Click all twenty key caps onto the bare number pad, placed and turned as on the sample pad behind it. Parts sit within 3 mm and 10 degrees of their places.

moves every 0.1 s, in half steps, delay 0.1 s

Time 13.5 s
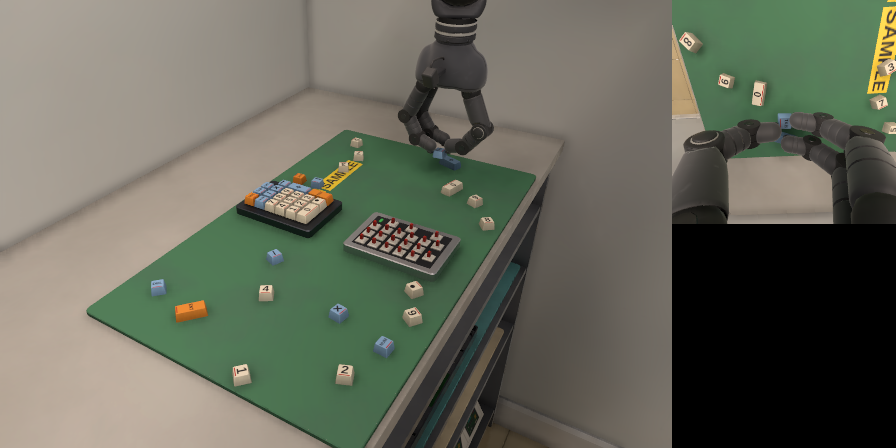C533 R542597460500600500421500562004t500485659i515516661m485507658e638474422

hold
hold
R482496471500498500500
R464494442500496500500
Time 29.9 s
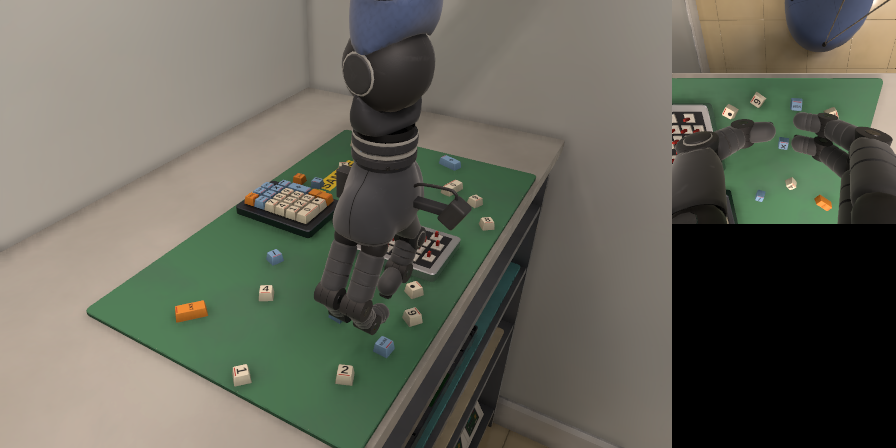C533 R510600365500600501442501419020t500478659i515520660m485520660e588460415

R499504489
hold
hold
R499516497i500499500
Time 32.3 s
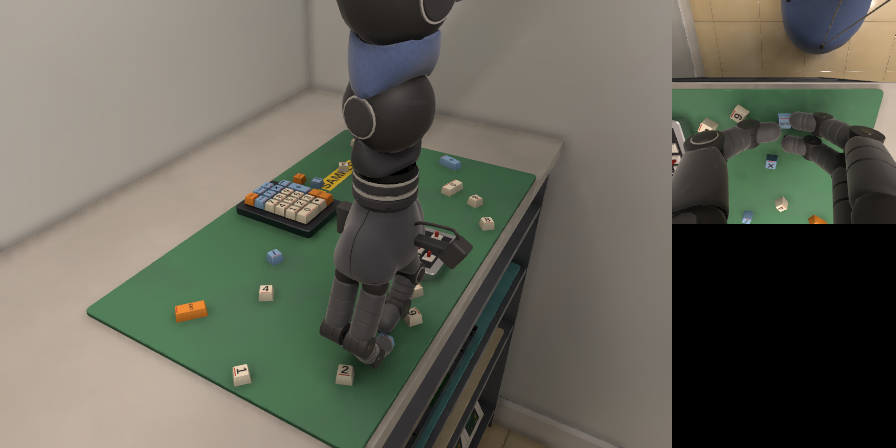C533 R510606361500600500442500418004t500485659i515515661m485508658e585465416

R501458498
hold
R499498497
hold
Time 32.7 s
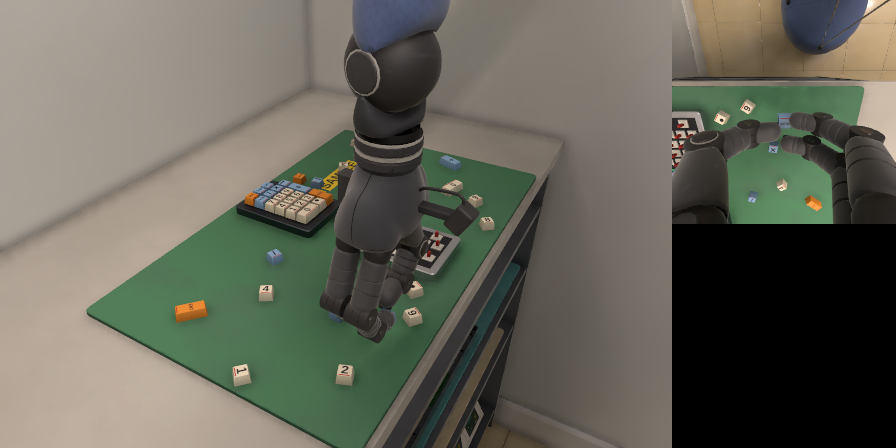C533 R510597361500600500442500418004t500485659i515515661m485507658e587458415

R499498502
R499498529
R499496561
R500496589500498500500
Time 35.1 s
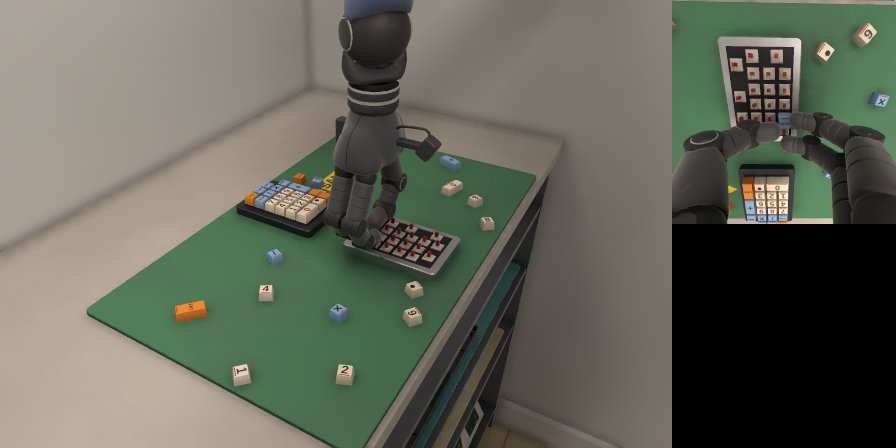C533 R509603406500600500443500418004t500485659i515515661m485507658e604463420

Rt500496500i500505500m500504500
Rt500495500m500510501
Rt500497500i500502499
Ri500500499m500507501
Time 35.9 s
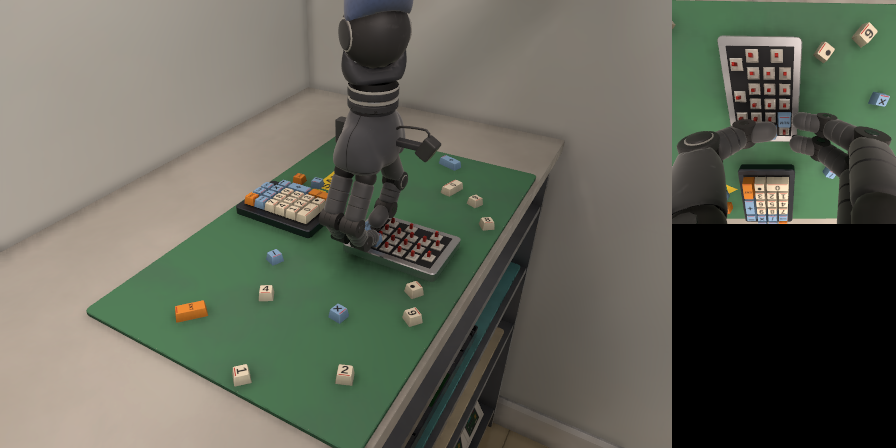C533 R509603406500600500443500418016t500480659i515519660m485518660e604463420

R501484498
R501486496i500501500m500501500
hold
R499498497
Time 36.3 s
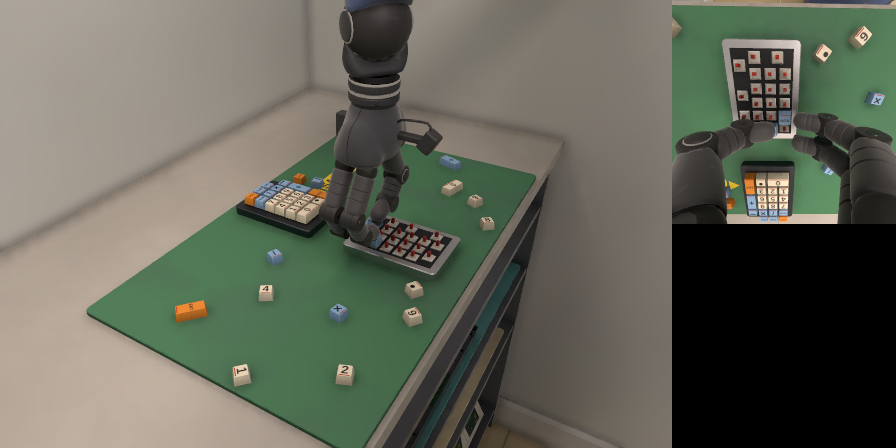C533 R510600406500600500443500418020t500478659i515520660m485520660e604462419

hold
hold
hold
R494498479494500504500
R491500463489500507500e519514506
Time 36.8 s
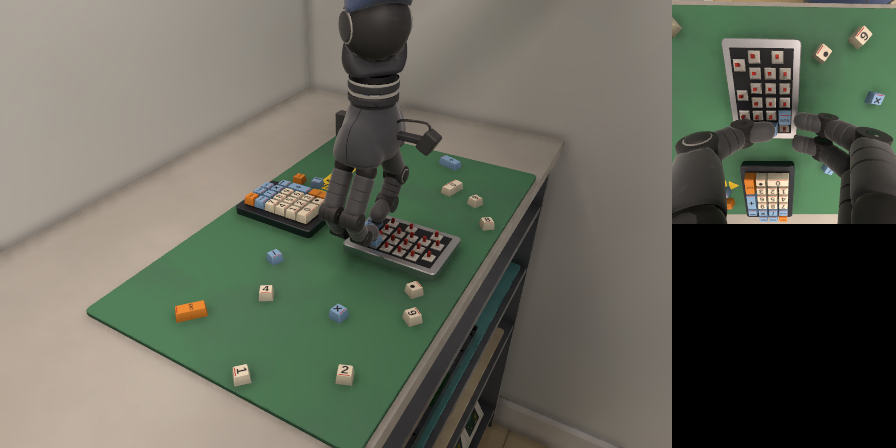C533 R509600406499600499443499418020t500478659i515520660m485520660e605463420

R496508473492500506500
R497512489
R499514496
R499514497
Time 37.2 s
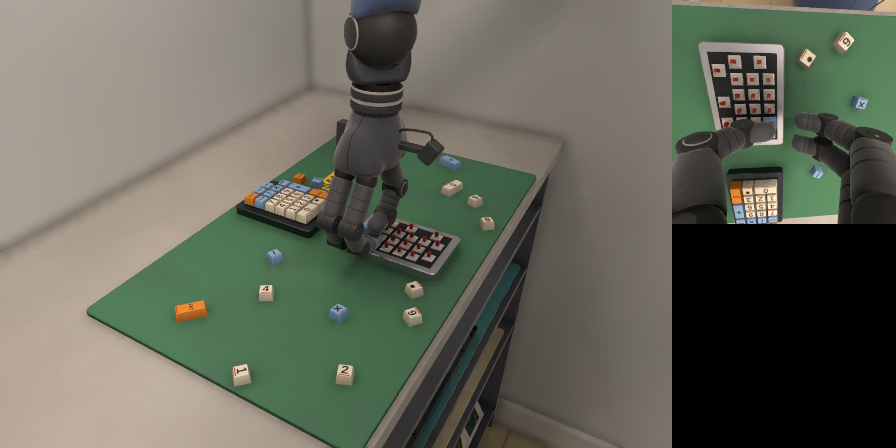C533 R508602401496600494443493418020t500478658i515521660m485521660e606465420

R499514497
hold
Rt500498504
hold
R497506495500500500500t500498505
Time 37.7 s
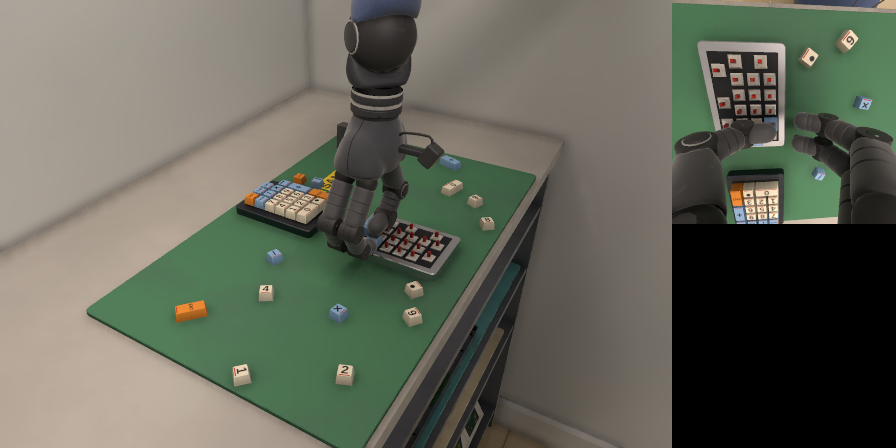C533 R509603402496600495443494418019t500479656i515521660m485521660e606465420

R497490495503500499500
R493476496506500496500t500497505
R472474497506508496500
R448480498506516496500t500500499e439490488
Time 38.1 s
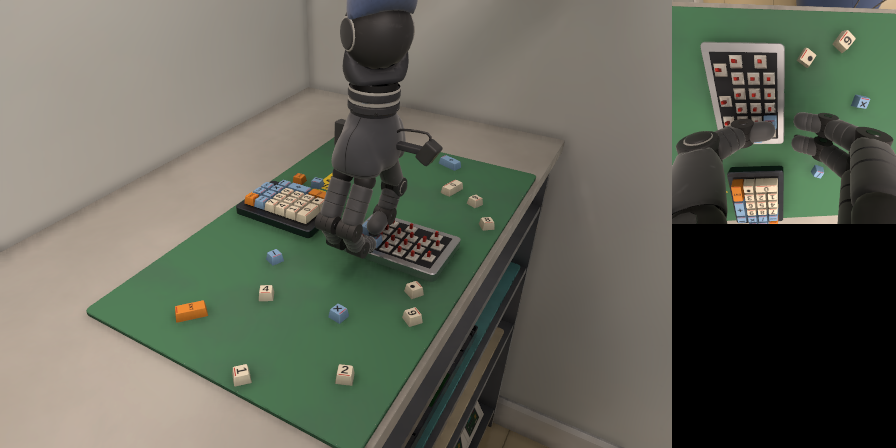C533 R507600401498600498442497418021t500477661i515521660m485521660e601462419

R426490501503522497500t500501498e424502488
R411496502503526499500e420518488
R408498503501528498500t500501499e420524486
R411498502500528500500e425524486
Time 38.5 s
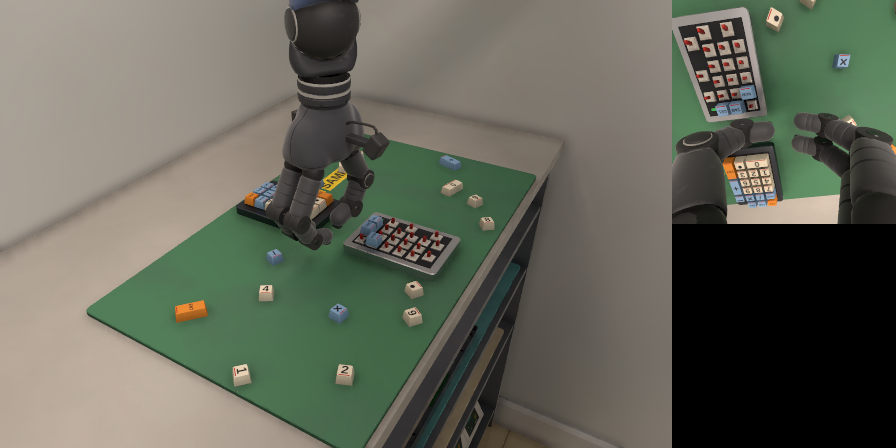C533 R493599402500600500431500428021t500478659i515521660m485521660e589463417

R429508500502522501500e441524489
R452514499502514501500e456524492
R477510499501506503500
R494502498501502503500
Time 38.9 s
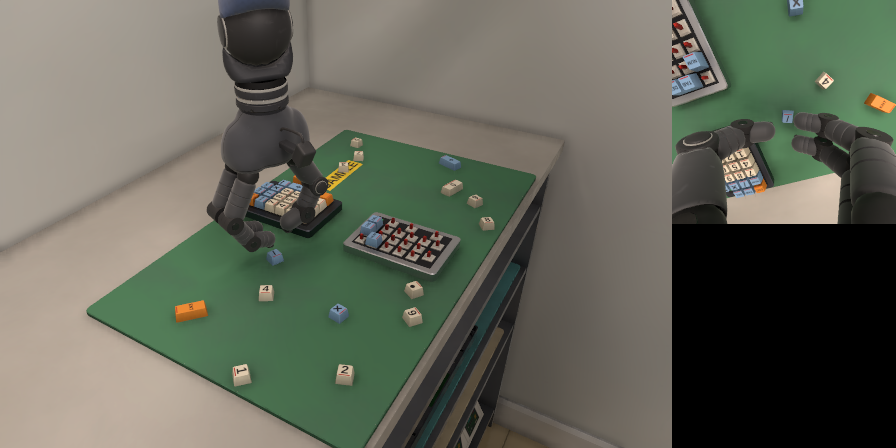C533 R477601403501600500420500441020t500478659i515521660m485521660e575467413

hold
hold
R499516497i500499500
R498534499t500502498i500498499m500498499
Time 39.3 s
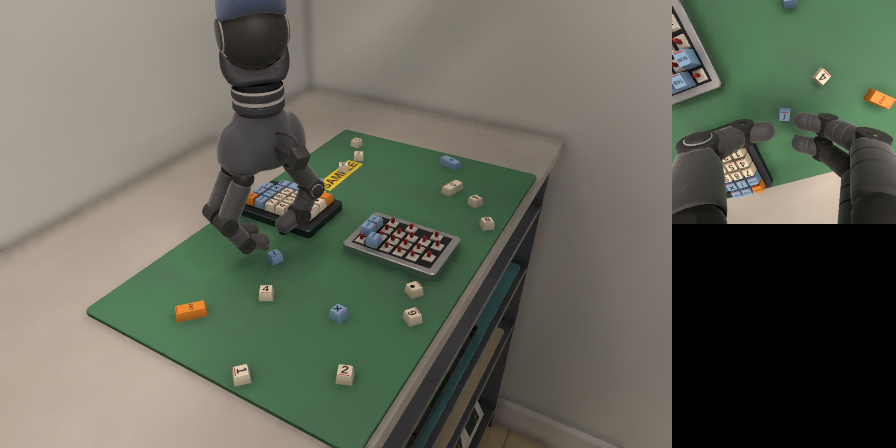C533 R476602403500600500419500441020t500478659i515521660m485521660e574469414

R498532499t500500499i500499500m500499500
R499516497t500502499i500499499m500498499
R499506496t500503499i500498499m500497499
Rt500505498i500496498
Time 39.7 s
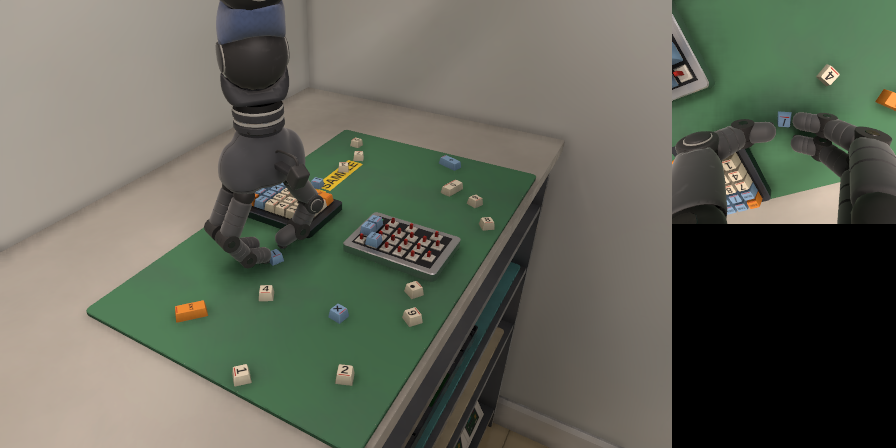C533 R476608403500600500419500441018t500479658i515519660m485519660e573473414

Rm500497499
Rt500503502i500496501m500496501
Rt500502502
Rt500502502i500497502m500496501
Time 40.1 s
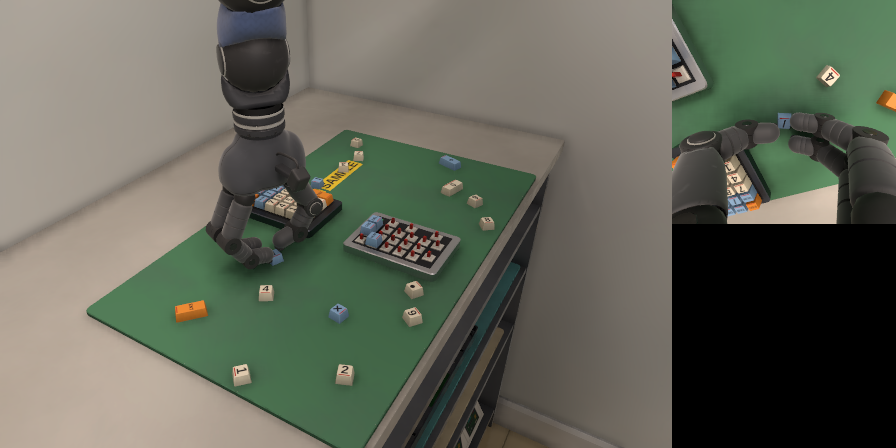C533 R476608403500600500419500441009t500484658i515515659m485515659e573473414

Rt500498500i500501500m500495500
Rm500495500
Rm500495500
Rt500501500i500499500m500501500
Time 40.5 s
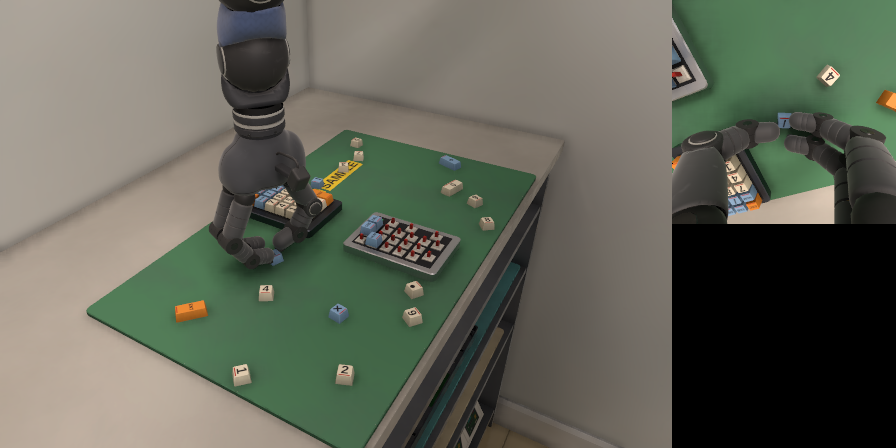C533 R476608403500600500419500441008t500483658i515515660m485511660e573473414

Rt500504499i500497499m500500499
Rt500505500i500495500m500498500
Rt500502500i500499500
Rm500499500
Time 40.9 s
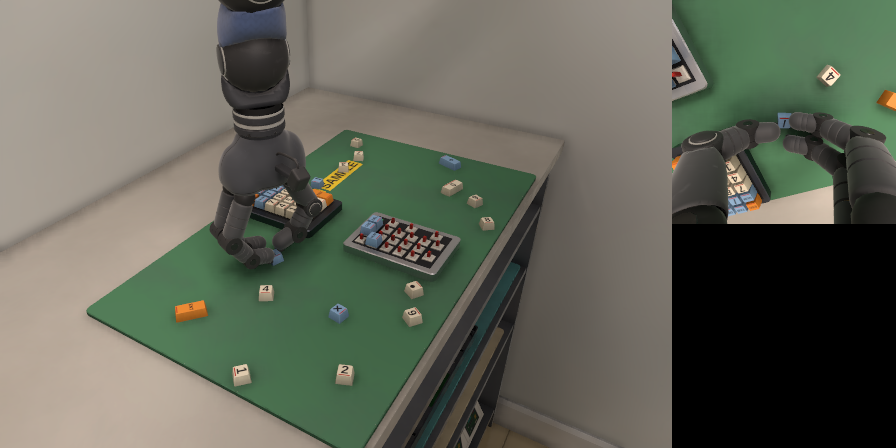C533 R476608403500600500419500441005t500484659i515515660m485509660e573473414

Rt500503498i500497498m500499499
Rt500504497i500496497m500499498
hold
R499494497t500505497i500494498m500498499
R501484498
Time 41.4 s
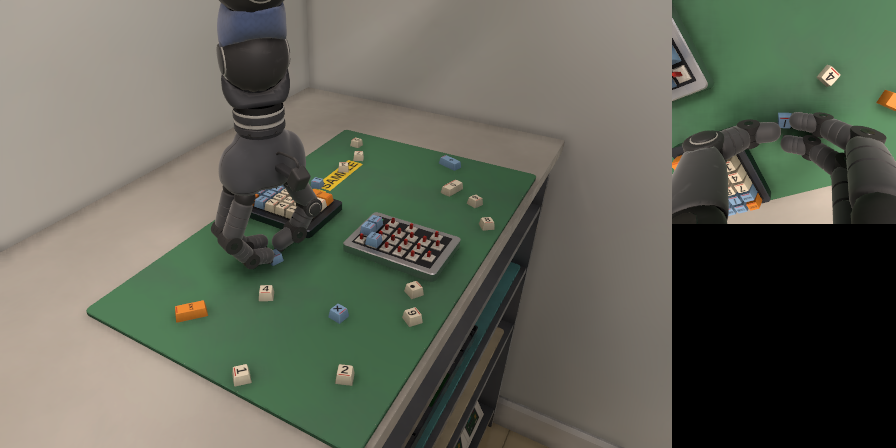C533 R476608403500600500419500441004t500485658i515515660m485507658e573473414

R501464498
R499442496t500504498e504466493
R499446496e503466492
R499470497
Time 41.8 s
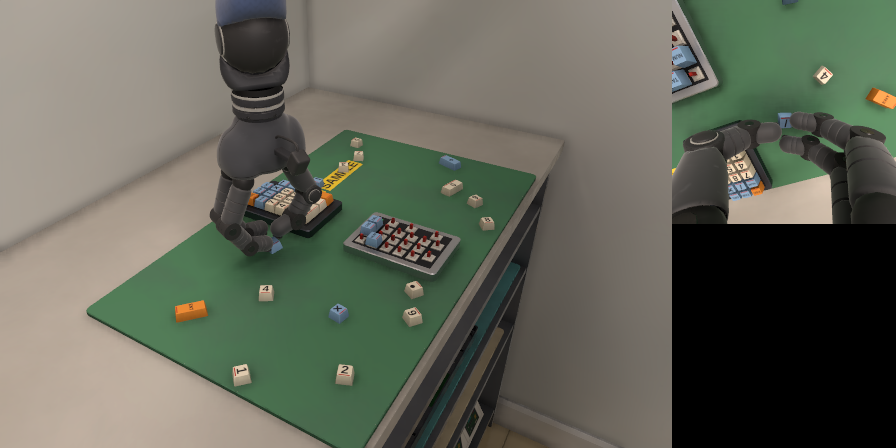C533 R476599403499600500419500441003t500485658i515516661m485505658e575466413

Ri500492496m500499500
hold
hold
hold
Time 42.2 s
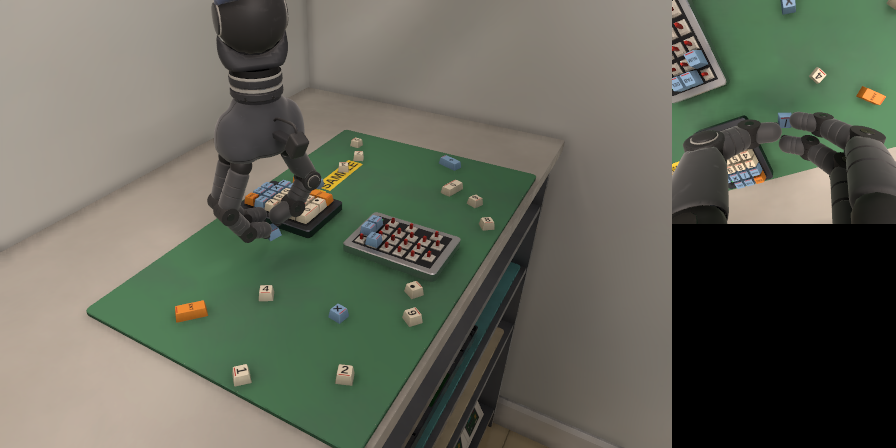C533 R476597403500600500419500441003t500485658i515516661m485505658e575465413

R535496503500490500500
R574498512500480500500
R603496521500472500500e590484521
R615498523500468500500e597480517
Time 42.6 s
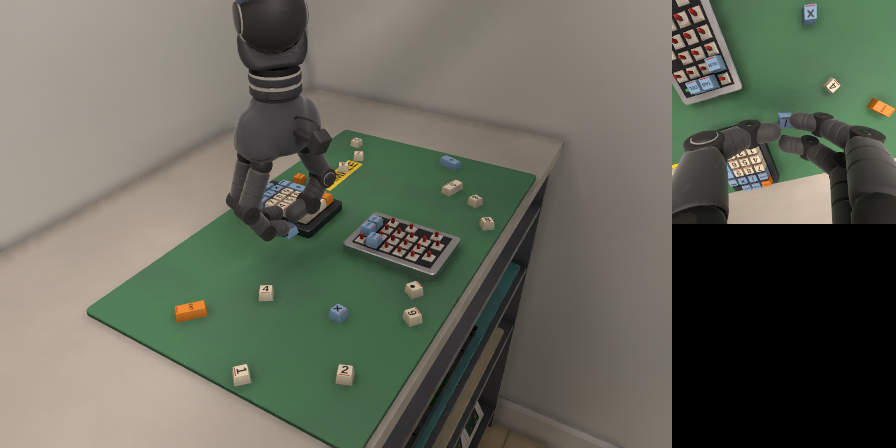C533 R484597405500600500424500435002t500485658i515516661m485505658e583464415

R608504519500470500500e594490516
R588508514501476498500e576498512
R558508509499484497500e548502507
R532504504499490497500e524504504
